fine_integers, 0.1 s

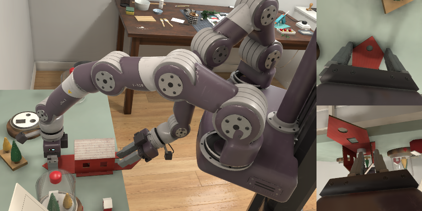R 365 97 52, 64 41 -65, -58 81 -7, 28. L 566 191 12, 0 0 -100, 59 -81 0, 86. Base. Camera 77 770 800, 23 -79 -57, -92 -37 15
36520,9660,5189,-7361,21633,2545,2802,56601,19131,1201,-29892,-9660,-22,8572,0,0,0

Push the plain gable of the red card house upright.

36465,7812,8664,-7460,22249,2630,2102,56415,19132,812,-29885,-9673,-6,7571,-1,22,-1
